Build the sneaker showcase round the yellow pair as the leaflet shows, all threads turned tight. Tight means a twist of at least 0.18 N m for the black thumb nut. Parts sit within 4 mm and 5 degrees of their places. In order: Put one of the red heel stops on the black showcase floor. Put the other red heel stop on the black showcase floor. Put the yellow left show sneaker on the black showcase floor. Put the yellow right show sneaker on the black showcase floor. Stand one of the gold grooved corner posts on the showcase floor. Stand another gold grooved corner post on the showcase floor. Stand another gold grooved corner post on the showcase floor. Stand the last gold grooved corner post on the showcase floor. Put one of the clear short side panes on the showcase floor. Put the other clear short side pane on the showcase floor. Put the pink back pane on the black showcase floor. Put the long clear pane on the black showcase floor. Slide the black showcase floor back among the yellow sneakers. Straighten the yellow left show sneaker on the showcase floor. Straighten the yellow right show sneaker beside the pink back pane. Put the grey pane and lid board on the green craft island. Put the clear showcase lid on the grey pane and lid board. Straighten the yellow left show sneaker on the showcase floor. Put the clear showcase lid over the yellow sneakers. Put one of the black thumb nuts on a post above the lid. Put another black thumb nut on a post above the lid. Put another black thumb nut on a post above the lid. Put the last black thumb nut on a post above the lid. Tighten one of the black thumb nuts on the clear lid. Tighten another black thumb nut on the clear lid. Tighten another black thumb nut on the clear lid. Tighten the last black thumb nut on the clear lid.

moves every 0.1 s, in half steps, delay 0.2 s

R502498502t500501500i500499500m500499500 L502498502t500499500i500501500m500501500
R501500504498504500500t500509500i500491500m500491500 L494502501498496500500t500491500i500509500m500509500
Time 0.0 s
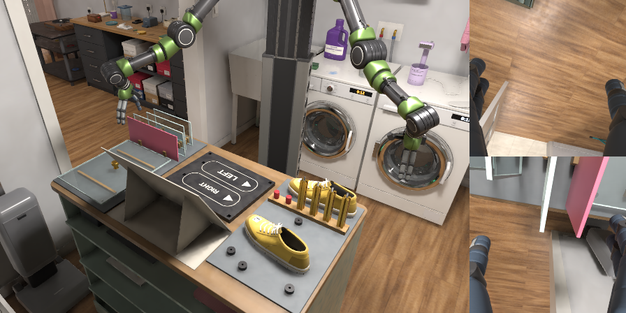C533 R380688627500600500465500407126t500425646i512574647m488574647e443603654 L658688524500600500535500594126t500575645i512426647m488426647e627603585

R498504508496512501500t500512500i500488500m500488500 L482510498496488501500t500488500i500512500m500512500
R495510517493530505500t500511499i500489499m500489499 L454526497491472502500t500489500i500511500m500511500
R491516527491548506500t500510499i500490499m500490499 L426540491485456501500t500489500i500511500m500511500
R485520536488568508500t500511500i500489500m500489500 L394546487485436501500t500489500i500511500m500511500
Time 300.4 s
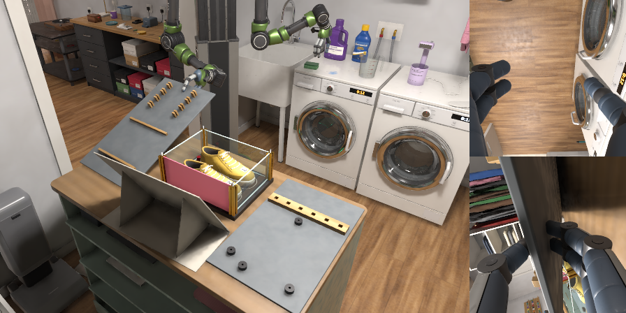C533 R443668647443528423523596517001t500487649i512505647m488507649e417636742 L627659766500600500569500573082t500550646i512452647m488451647e536637755

R500556502e502550498 L498556502e496550499
R500550502e500550498 L498552502e498550500
R500546500e500550500 L500548502e500550500
R498544500i500469482m500477489e500550502 L500546502e502550500
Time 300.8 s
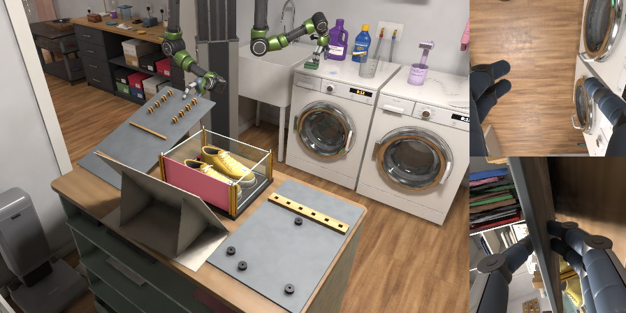C533 R443678647443528423523596517001t500488648i512505648m488507649e418644742 L627668766500600500569500573082t500550646i512452647m488451647e535646755

R498546500e500550502 L500548502e502550500
R498548502e500550500 L498550502e500550500
R498548502e500550500 L498548502e500550500
R498548502e500550500 L498548502e500550500
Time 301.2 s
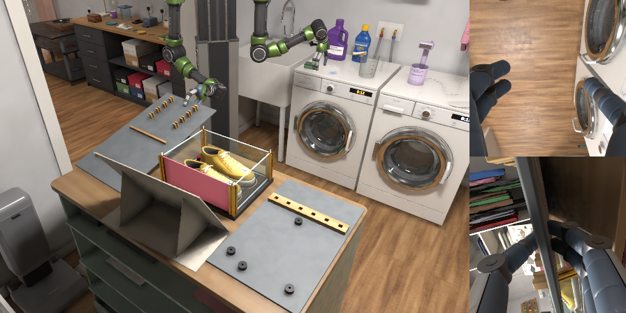C533 R443686647443528423523596517001t500489648i512506648m488508650e418653742 L627677766500600500569500573082t500550646i512452647m488451647e535655755

R498548502e500550500 L498548502e500550500
R498546502e500550502 L500548502e500550500
R500546502t500535478i500468480m500475488e500550500 L500548500e500550500
R500544500e500550500 L500546500e502550500
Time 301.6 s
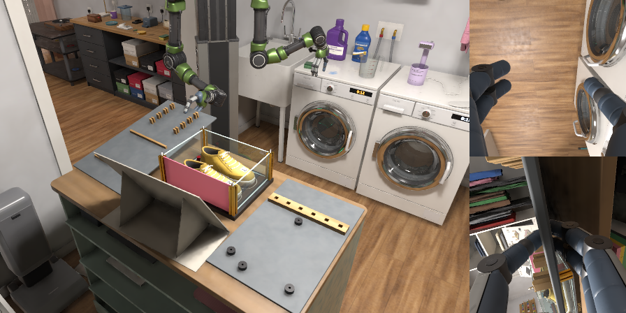C533 R443696647443528423523596517001t500489648i512506648m488508650e418662742 L627686766500600500569500573082t500550646i512452647m488451647e535664755

R500546500e500550500 L498548502e500550500
R498546500e500550500 L498548502e500550500
R498548502e500550500 L498550502e500550500
R498548502e500550502 L500548502e500550500
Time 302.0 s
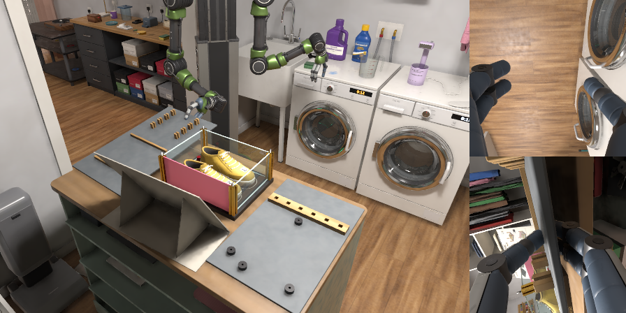C533 R443705647443528423523596517001t500489647i512507649m488509650e418671742 L627696766500600500569500573082t500550646i512452647m488451647e535673755

R498546502e498550502 L500546502e502550500
R500538502t500534479i500466479m500474487e495550503 L500540502e504550501
R500528502e495542503 L498530502e506544499
R500514502e498526502 L498516502e504528501
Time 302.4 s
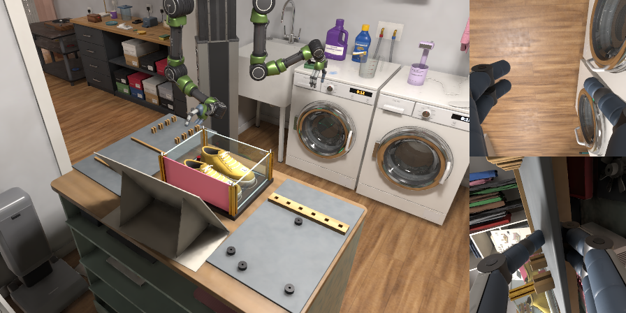C533 R443714647443528423523596517001t500490647i512507649m488509650e418680742 L627705766500600500569500573082t500550646i512452647m488451647e535682755

hold
L500502502
hold
hold
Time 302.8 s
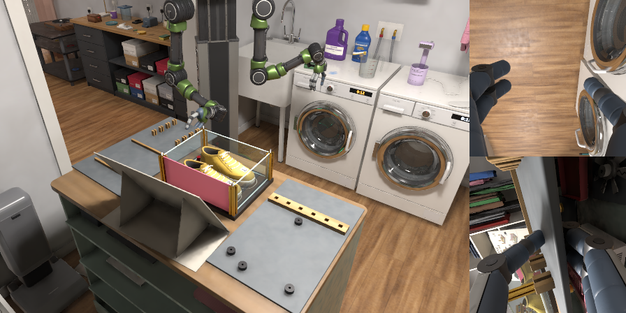C533 R443718647443528423523596517001t500490647i512507649m488509650e417686742 L627709766500600500569500573082t500550646i512452647m488451647e536687755

hold
R499502504t500524487i500474486m500480491
R501500506t500507497i500492497m500494498
Rt500499500i500501500m500501500
R501500504t500499500i500502500m500503500
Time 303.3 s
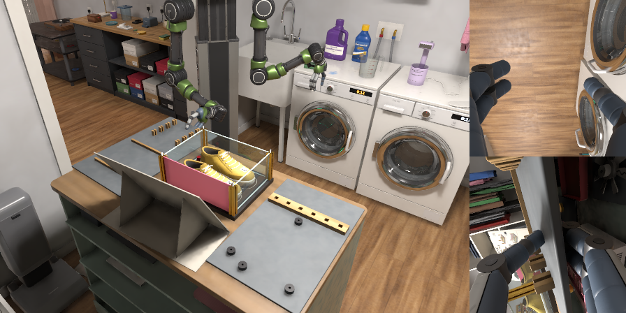C533 R443718647443527423523596517002t500489647i512507649m488509650e417686742 L627709766500600500569500573082t500550646i512452647m488451647e536687755

R501500504t500498499i500503499m500503499
Rt500497499i500504499m500504499
Rt500490498i500511498m500510497
R501500504t500486498i500515498m500514497
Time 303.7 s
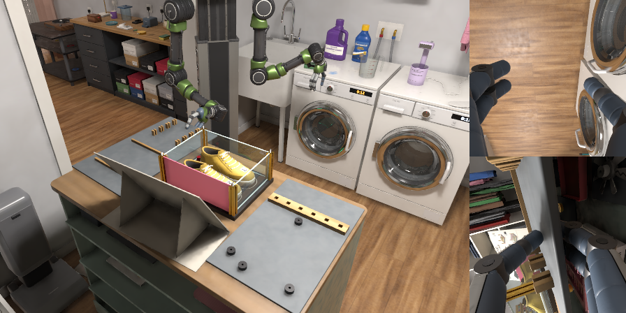C533 R444718648443528423523596517008t500486647i512510649m488512650e417686742 L627709766500600500569500573082t500550646i512452647m488451647e536687755

R508500512502500502500t500491499i500511499m500510498
R516500524
R527498538501500506500m500501500
R535498552502500509500t500501500
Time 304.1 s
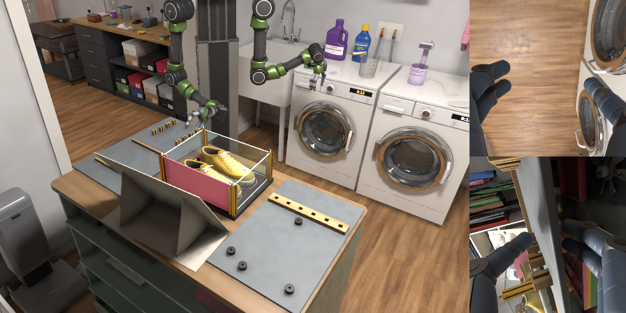C533 R444718649443528423523596517031t500475645i512523647m488523647e417686742 L627709766500600500569500573082t500550646i512452647m488451647e536687755

R539498559502500509500
R538496556502498509500
R525486538
R511474518501500504500
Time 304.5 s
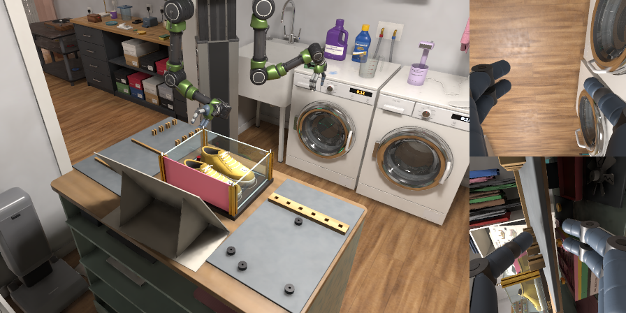C533 R451718658442526423518597519032t500475645i512524647m488524647e416686739 L627709766500600500569500573082t500550646i512452647m488451647e536687755

R498468502
R493470496
R493480495
hold
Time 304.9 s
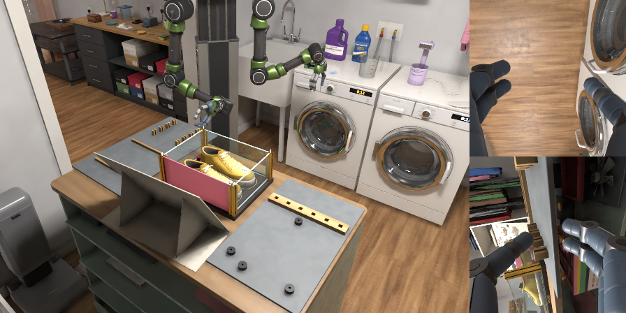C533 R453714661441525423515597520032t500475645i512524647m488524647e415686738 L627709766500600500569500573082t500550646i512452647m488451647e536687755

hold
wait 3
R498500500
R496504497
R495504497
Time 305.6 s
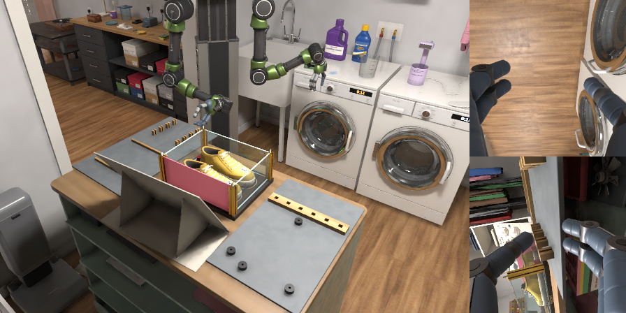C533 R453712661441525423515597519032t500475645i512524647m488524647e414685739 L627709766500600500569500573082t500550646i512452647m488451647e536687755

hold
hold
hold
R494500501500498500500
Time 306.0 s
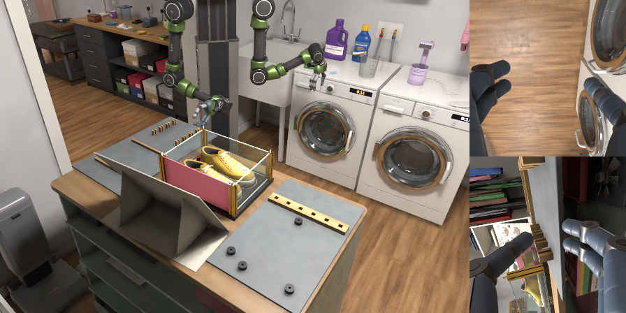C533 R452712660441525423515597519032t500475645i512524647m488524647e414685739 L627709766500600500569500573082t500550646i512452647m488451647e536687755

R486498499500494500500
R480496496500492500500
R477496491
R477498483500496500500
R476500475
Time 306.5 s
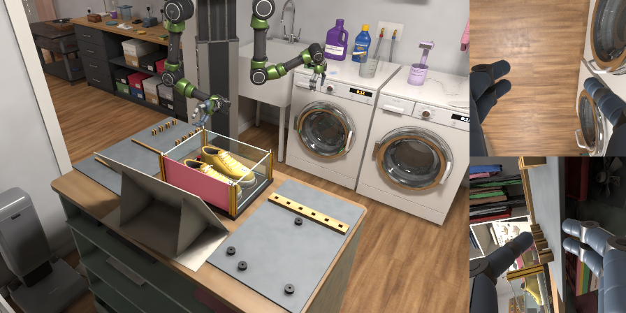C533 R450712660443525421514597520032t500475645i512524647m488524647e411685741 L627709766500600500569500573082t500550646i512452647m488451647e536687755

R477500471
R476500469i500499500
R474500466
R474500466m500499499
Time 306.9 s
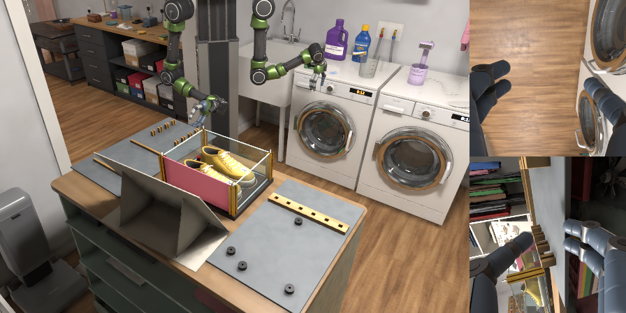C533 R447712656444525421514597520032t500475645i512525646m488524647e410684743 L627709766500600500569500573082t500550646i512452647m488451647e536687755

R474500466
R476500467
R476500467i500498501
R476500467
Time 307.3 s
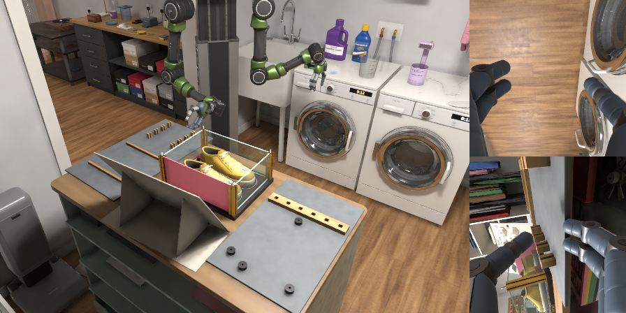C533 R443712651444525421514597521032t500475645i512525646m488524647e411684746 L627709766500600500569500573082t500550646i512452647m488451647e536687755

R478500469
R479500473
R485500483
hold
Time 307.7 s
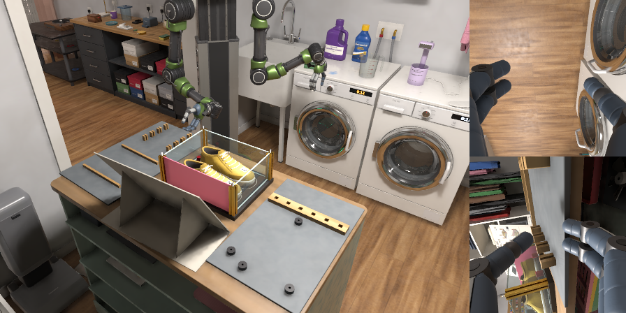C533 R439712646444525421514597521032t500475645i512524647m488523646e413684748 L627709766500600500569500573082t500550646i512452647m488451647e536687755

R502500502i500498500
R507498514
R517498526
R524496535i500501499
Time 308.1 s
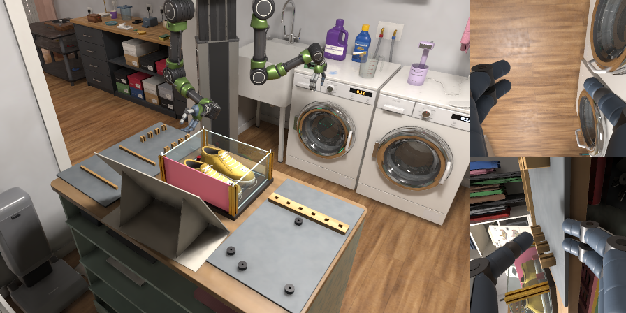C533 R438712644445525421514597521031t500475645i512524647m488523646e414684748 L627709766500600500569500573082t500550646i512452647m488451647e536687755

R524496535
R519498528i500501500
R511498516
hold
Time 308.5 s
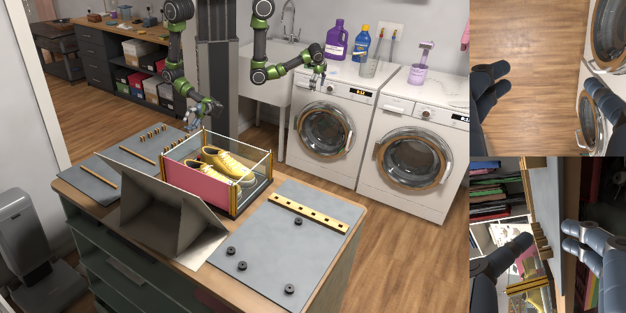C533 R442711649445525420514597520031t500475645i512523646m488523646e412684747 L627709766500600500569500573082t500550646i512452647m488451647e536687755

hold
hold
R498496512505504497500t500495500i500504500m500505500
R496492522512510490500t500487500i500513500m500513500
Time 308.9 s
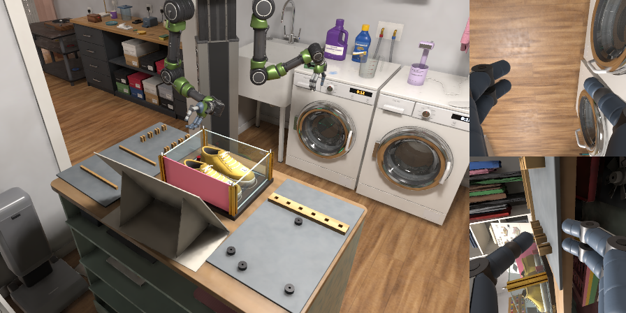C533 R443711651445525420514597520031t500475645i512524647m488523646e411684746 L627709766500600500569500573082t500550646i512452647m488451647e536687755

R480486529524520480500t500480500i500521500m500521500
R459478531535532470500t500476500i500525500m500525500
R431470529543546460500
R413464529544556452500
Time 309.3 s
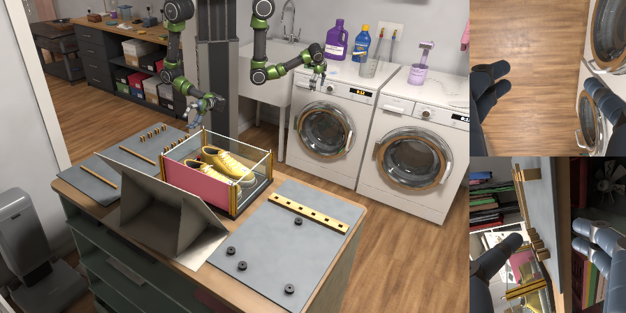C533 R442710654442533426521594526055t500463646i512535647m488535646e410684746 L627709766500600500569500573082t500550646i512452647m488451647e536687755

R399462527542562445500
R391464527536564442500
R385468526530566443500
R382472528524566444500
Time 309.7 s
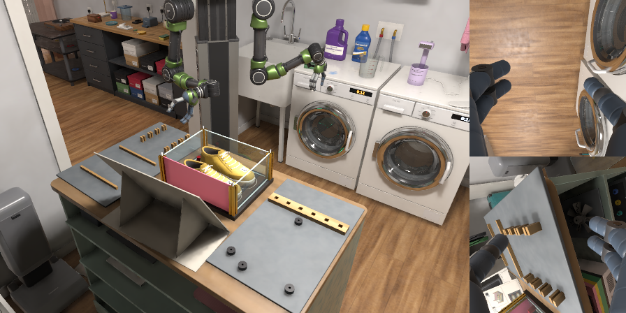C533 R426705660439570463560571536089t500446645i512553647m488553646e412683751 L627709766500600500569500573082t500550646i512452647m488451647e536687755

R380480527516566442500
R380486529509566443500
R383504534499564443500
R386524540493564445500
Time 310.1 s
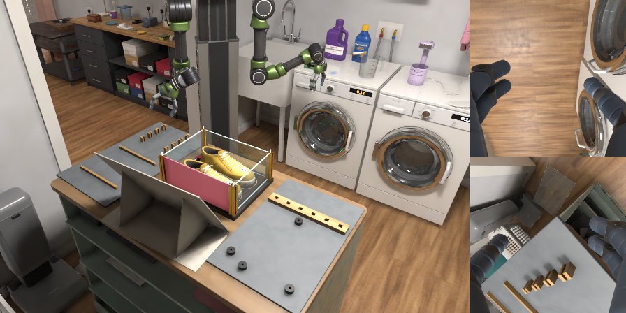C533 R406701666461592495591539513090t500446645i512553647m488553646e425685751 L627709766500600500569500573082t500550646i512452647m488451647e536687755

R389548545484564446500
R396566549478568449500
R407576549473572450500
R417580547469576453500
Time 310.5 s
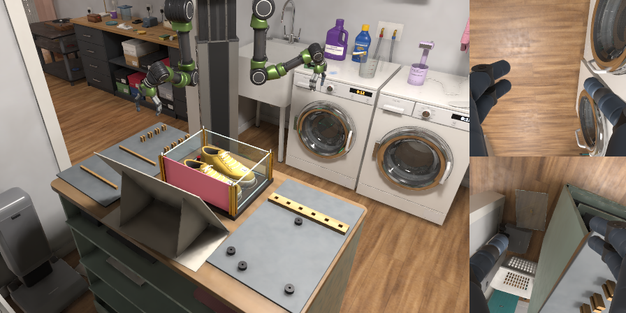C533 R387706673495600499597504475090t500446645i512553647m488553646e434686743 L627709766500600500569500573082t500550646i512452647m488451647e536687755

R426574542466578456500
R436564536465580460500
R443554531464578464500
R450544527464578468500
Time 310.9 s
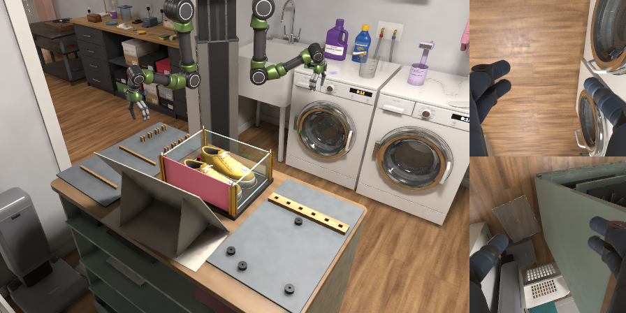C533 R373720680519595475572469438090t500446645i512553647m488553646e437687738 L627709766500600500569500573082t500550646i512452647m488451647e536687755

R455536522460578474500
R460530518459578480500
R464528517456578485500
R467524514455580491500
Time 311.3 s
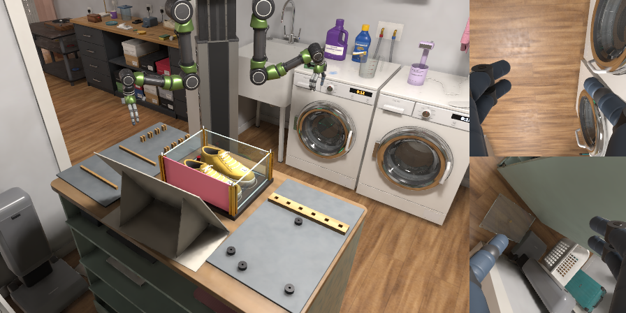C533 R365727683519583448534445424090t500446645i512553647m488553646e437687735 L627709766500600500569500573082t500550646i512452647m488451647e536687755

R471522511458576498500
R476518509461570502500
R482516507470558506500
R489510504478542506500
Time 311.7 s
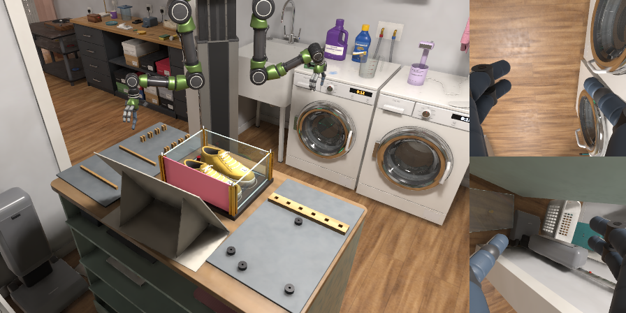C533 R358731685488562423491422438090t500446645i512553647m488553646e445686735 L627709766500600500569500573082t500550646i512452647m488451647e536687755

R493506503489526506500
hold
R498502502498504502500
R498500500
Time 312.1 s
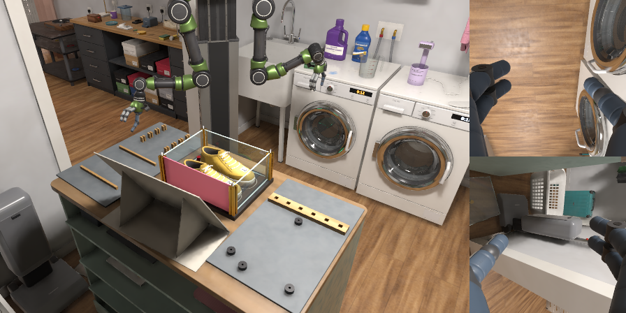C533 R355733686467552421480414452090t500446645i512553647m488553646e454684736 L627709766500600500569500573082t500550646i512452647m488451647e536687755

hold
hold
R500502500 L500502500
R500508500e500508500 L500506500e500508500
R500516500e500518500 L498516500e500518500
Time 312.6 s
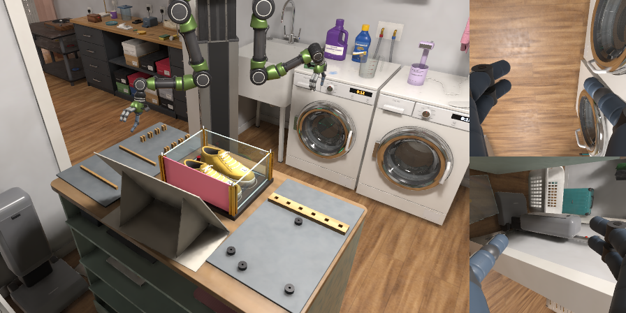C533 R355733686466551421480414453090t500446645i512553647m488553646e455684736 L627709766500600500569500573082t500550646i512452647m488451647e536687755

R500526502e500528500 L498526502e500528500
R500534502e500538500 L500534502e500538500
R500544502e498546500 L500544502e500544500
R500554500e498550500 L500552500e498550500
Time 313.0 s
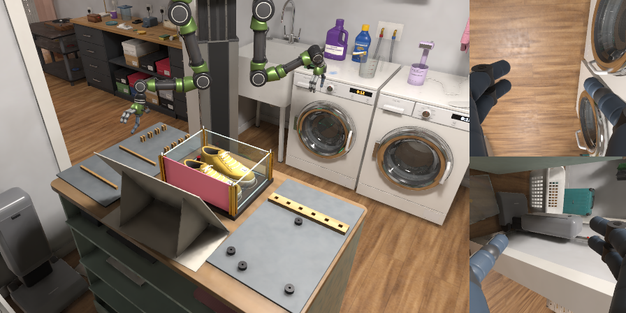C533 R355736686466551421480414453090t500446645i512553647m488553646e455686736 L627712766500600500569500573082t500550646i512452647m488451647e536690755

R500562500e498552500 L500560500e496550501
R498560500e498552500 L500560500e496550499
R498554500e498550500 L500554500e498550500
R498550500e500550500 L498548502e500550500
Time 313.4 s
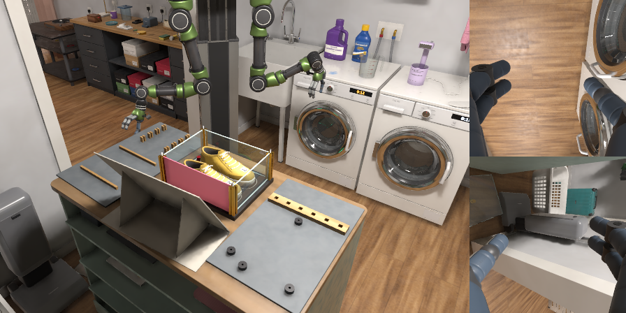C533 R355746686466551421480414453090t500446645i512553647m488553646e455695736 L627722766500600500569500573082t500550646i512452647m488451647e535698755

R500550502e500550500 L498548502e500550500
R500550502e500550500 L498550502e500550500
R500552502e500550500 L500552500e500550500
R500550500e500550500 L500550500e500550500
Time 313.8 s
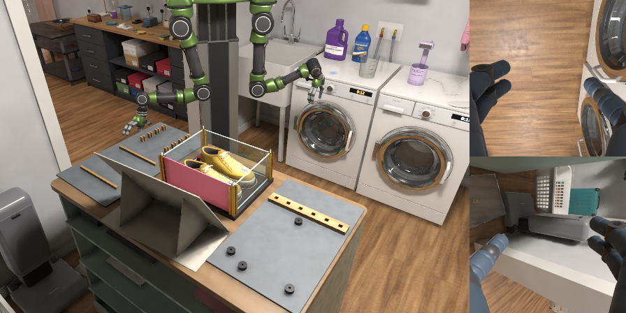C533 R355755686466551421480414453090t500446645i512553647m488553646e455704736 L627731766500600500569500573082t500550646i512452647m488451647e535707755

R500548500e500550500 L500546500e502550500
R500548500e500550500 L500548500e500550500
R500548500e500550500 L500548500e500550500
R500548500e500550500 L500548502e500550500
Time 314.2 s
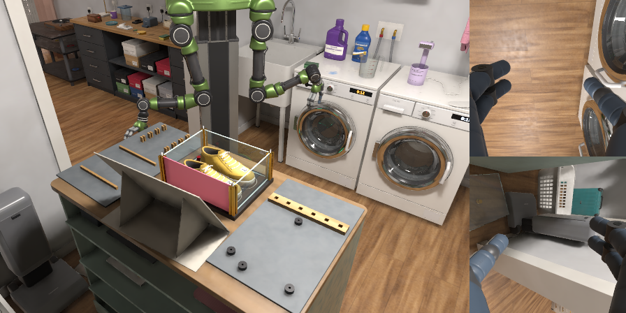C533 R355764686466551421480414453090t500446645i512553647m488553646e455713736 L627740766500600500569500573082t500550646i512452647m488451647e535716755

R500550500e498550500 L500550502e500550500
R500550502e498550500 L500548502e500550500
R500548502e498550500 L500548500e500550500
R498550502e498550500 L498548500e500550500
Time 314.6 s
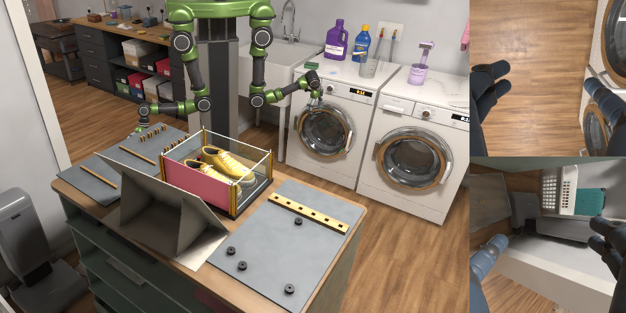C533 R355772686466551421480414453090t500446645i512553647m488553646e455722736 L627748766500600500569500573082t500550646i512452647m488451647e535725755

R498552500e498550500 L498550500e500550500
R500550500e500550500 L498550500e500550500
R500548500e500550500 L500548500e500550500
R500548500e500550500 L500548500e500550500
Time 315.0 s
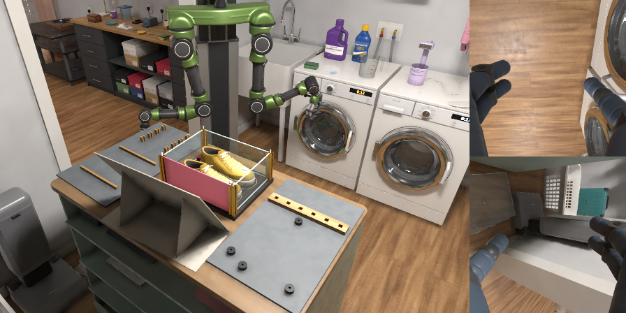C533 R355782686466551421480414453090t500446645i512553647m488553646e455731736 L627758766500600500569500573082t500550646i512452647m488451647e535734755

R500548500e500550500 L500548502e502550500
R500550500e500550500 L500550502e500550500
R500550502e500550500 L500548502e500550500
R500552502e498550500 L500550500e500550500
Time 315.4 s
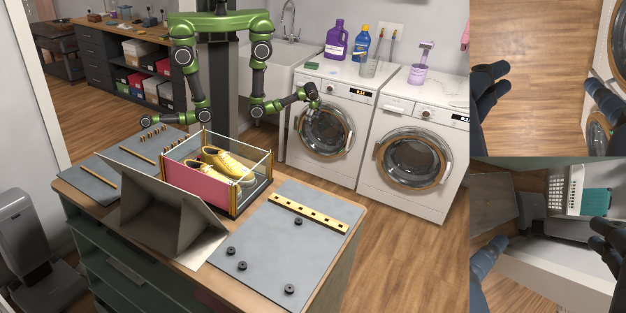C533 R355791686466551421480414453090t500446645i512553647m488553646e455740736 L627767766500600500569500573082t500550646i512452647m488451647e535743755

R500550500e498550500 L500548500e500550500
R500550500e498550500 L500548500e500550500
R500546500e500550500 L500546500e502550500
R500540500e500550500 L500540500e504550501
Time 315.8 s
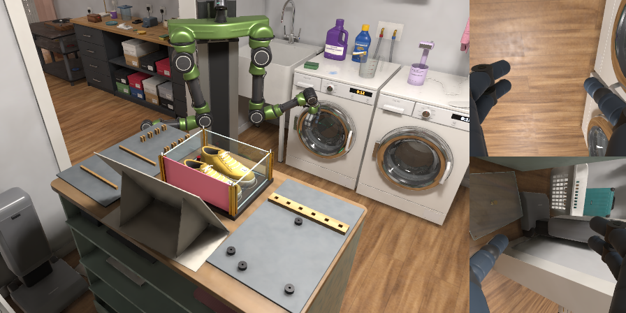C533 R355800686466551421480414453090t500446645i512553647m488553646e455748736 L627776766500600500569500573082t500550646i512452647m488451647e535752755

R500530500e500544500 L500530500e504544499
R500520500e500530500 L500520502e504530501
hold
hold
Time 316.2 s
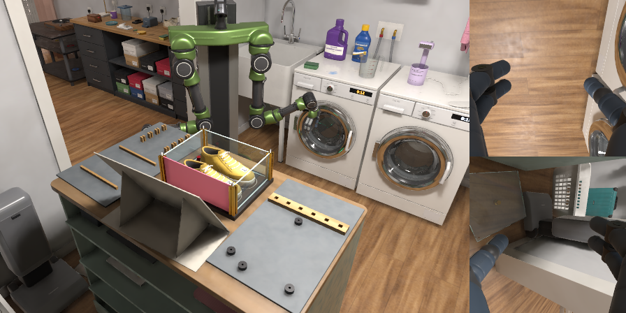C533 R355807686466551421480414453090t500446645i512553647m488553646e455757736 L627783766500600500569500573082t500550646i512452647m488451647e536760755

L498502500
hold
R498502502
hold
hold
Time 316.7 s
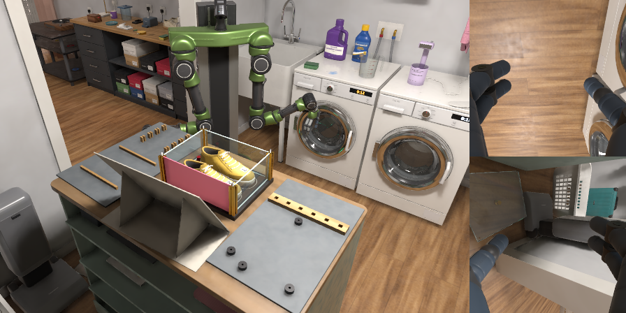C533 R355808686466551421480414453090t500446645i512553647m488553646e455759736 L627784766500600500569500573082t500550646i512452647m488451647e536762755

R500504500 L500504500
R500512500e500512500 L500512500e500512500
R500522500e500522500 L500520502e500522500
R500532500e500534500 L500530502e502534500
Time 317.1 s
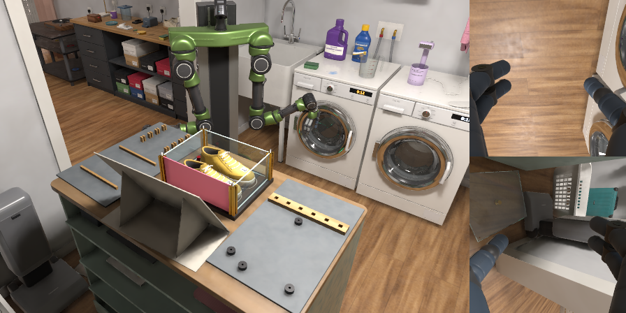C533 R355808686466551421480414453090t500446645i512553647m488553646e455759736 L627784766500600500569500573082t500550646i512452647m488451647e536762755

R500538500e500540500 L500538500e502540500
R500548500e500546500 L500548500e500546500
R500556500e498550500 L500556500e496550499
R500562500e498552500 L500562500e494550501
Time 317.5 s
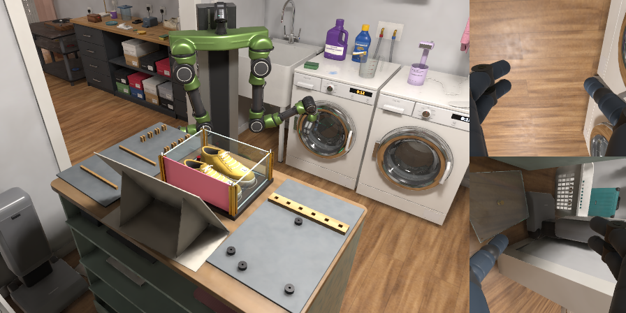C533 R355814686466551421480414453090t500446645i512553647m488553646e455764736 L627790766500600500569500573082t500550646i512452647m488451647e536767755

R500558500e498552500 L500556500e496550499
R500554502e498550500 L500554500e498550500
R500548502e500550500 L500548502e500550500
R500548500e500550500 L500548502e500550500
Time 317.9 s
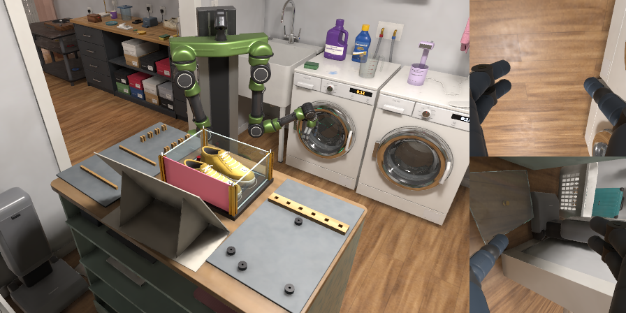C533 R355824686466551421480414453090t500446645i512553647m488553646e455773736 L627801766500600500569500573082t500550646i512452647m488451647e535776755

R500550500e500550500 L498548500e500550500
R500554500e498550500 L500550500e498550500
R500552500e498550500 L500550500e500550500
R498548500e498550500 L500548500e500550500
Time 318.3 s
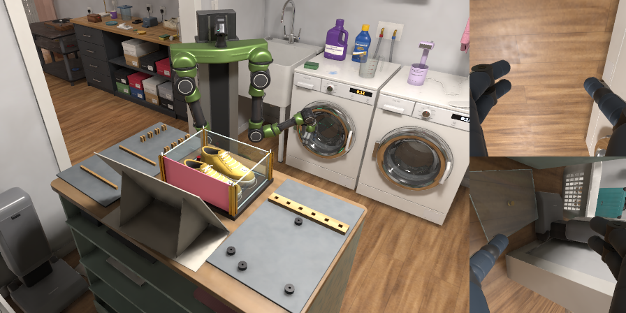C533 R355833686466551421480414453090t500446645i512553647m488553646e455782736 L627810766500600500569500573082t500550646i512452647m488451647e535785755

R500548500e498550500 L500550500e500550500
R500548500e500550500 L500548500e500550500
R500550500e500550500 L500548502e500550500
R500548502e500550500 L500546502e500550500
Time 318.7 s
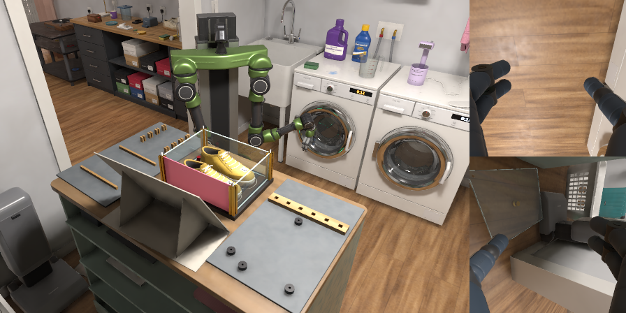C533 R355842686466551421480414453090t500446645i512553647m488553646e455791736 L627819766500600500569500573082t500550646i512452647m488451647e535794755

R500550502e498550500 L500550500e500550500
R500548500e500550500 L500548500e500550500
R500552500e498550500 L498550500e498550500
R500548500e498550500 L498548500e500550500
